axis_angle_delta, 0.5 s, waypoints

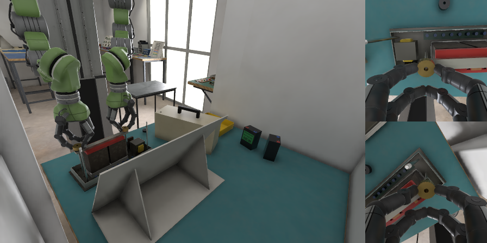R 480 -222 141, 0 0 -100, -57 -82 0, 20, tips 19 -17 146, 18 19 145, -18 6 141, -18 -4 141. L 465 -54 142, 0 0 -100, 0 -100 0, 20, tips 18 18 146, 18 -18 146, -18 -5 141, -18 5 141. Base. Camera 1060 -357 494, -59 67 -45, 72 69 7

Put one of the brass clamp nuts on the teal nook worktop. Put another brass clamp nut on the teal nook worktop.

right position: -0.2 -1.8 0.1; rotation: 0.00 0.00 1.00 58.4; gripper: 0.5; thumb: 0.0 2.9 -1.5; index: 0.0 -4.0 -2.3; middle: 0.0 -2.6 -1.7; ring: 0.0 2.5 -1.7
left position: 0.9 -1.6 0.2; rotation: 0.00 -0.01 1.00 58.5; gripper: 0.5; thumb: 0.1 -2.6 -1.2; index: 0.0 3.7 -2.0; middle: 0.0 2.1 -1.2; ring: 0.0 -2.1 -1.2
base: 0.0 0.0 0.0
